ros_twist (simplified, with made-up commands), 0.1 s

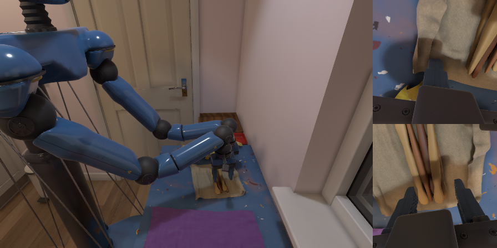R 587 33 872, 2 1 -100, 98 18 3, 60. L 625 164 834, 1 0 -100, -98 -17 -1, 0. Base. Camera 494 -612 1504, -7 87 -48, 100 6 -5

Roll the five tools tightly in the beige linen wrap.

right_twist: {linear: {x: 0.069, y: -0.055, z: 0.004}, angular: {x: 0.00, y: -0.08, z: 0.00}}
right_gripper: {position: 0.059}
left_twist: {linear: {x: 0.000, y: 0.000, z: 0.000}, angular: {x: 0.00, y: 0.00, z: 0.00}}
left_gripper: {position: 0.002}
cmd_vel: {linear: {x: 0.000, y: 0.000}, angular: {z: 0.00}}
